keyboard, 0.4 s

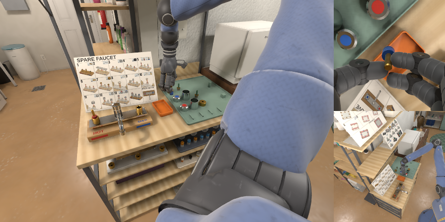R 12 389 695, 0 100 1, -41 1 -91, 0, tips 0 -13 159, 15 11 160, -15 7 159. Base. Head -56 37. Camera 521, 0 61 79, 100 0 0

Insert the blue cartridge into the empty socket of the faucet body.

> a50 r8 s32 q17
